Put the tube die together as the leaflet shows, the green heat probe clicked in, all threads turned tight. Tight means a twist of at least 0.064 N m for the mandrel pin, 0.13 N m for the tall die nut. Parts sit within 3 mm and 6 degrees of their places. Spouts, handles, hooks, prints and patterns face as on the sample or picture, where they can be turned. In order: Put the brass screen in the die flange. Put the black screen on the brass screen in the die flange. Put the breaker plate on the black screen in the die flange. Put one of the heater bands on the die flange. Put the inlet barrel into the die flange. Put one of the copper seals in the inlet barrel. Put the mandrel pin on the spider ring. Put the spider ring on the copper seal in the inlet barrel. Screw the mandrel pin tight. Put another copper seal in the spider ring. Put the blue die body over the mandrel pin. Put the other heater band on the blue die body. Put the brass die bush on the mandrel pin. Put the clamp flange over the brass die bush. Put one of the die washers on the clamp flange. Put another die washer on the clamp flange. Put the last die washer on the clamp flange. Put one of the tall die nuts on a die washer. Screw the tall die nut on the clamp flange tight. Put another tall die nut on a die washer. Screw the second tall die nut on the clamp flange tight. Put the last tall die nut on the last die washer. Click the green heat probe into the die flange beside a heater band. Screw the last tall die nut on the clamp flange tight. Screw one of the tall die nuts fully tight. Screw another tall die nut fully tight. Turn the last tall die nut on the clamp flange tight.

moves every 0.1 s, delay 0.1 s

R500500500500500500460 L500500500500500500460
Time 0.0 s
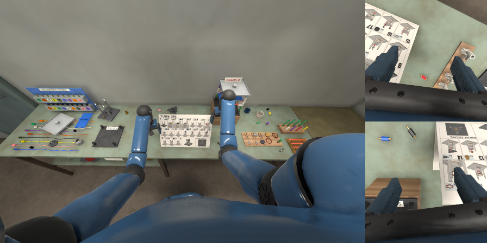C555 R563676378500600500402500480094e556642302 L449685357500600500402500480094e447644278

R499500496501501500460 L504500499500501500460
R499500491502503500460 L510501497500503500460
R498505483503507500500 L521503493500507500500
R498512474503512500500 L534505490500511500500
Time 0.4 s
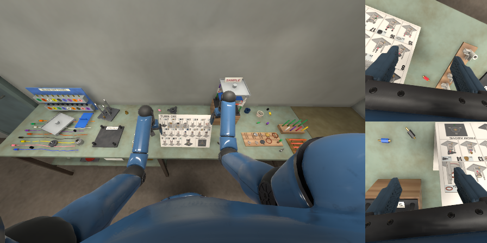C555 R563676375500600502401500484089e556644299 L452686356500600500401500484086e448644278

R498518472501515501468 L544506487500514500471
R498523475498516501500 L548507486500516500500
R498522482497514500500 L549508486500517500500
R499517489497510500500 L550508487500517500500
